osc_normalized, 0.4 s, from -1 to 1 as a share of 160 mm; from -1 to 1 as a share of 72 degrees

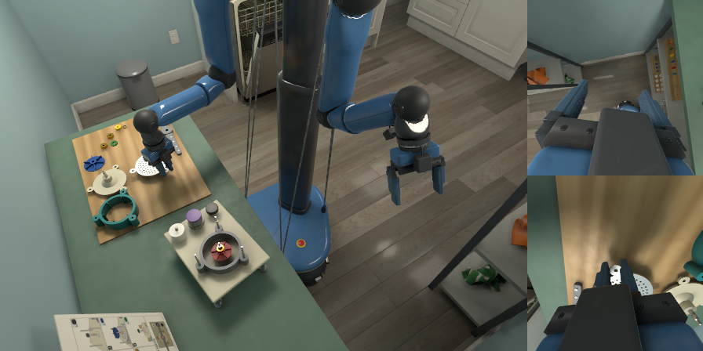R 384 -269 44, 0 0 -100, 99 -13 0, 21. L 254 496 267, 24 40 -88, 66 -73 -15, 94. Base. Camera 838 447 930, -52 -35 -78, -52 86 -4

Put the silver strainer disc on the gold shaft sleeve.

[0.140, 0.377, 0.201, 0.002, 0.004, 0.018, 1.00, 0.000, 0.000, 0.000, 0.000, 0.000, 0.000, -1.00, 0.000, 0.000, 0.000]
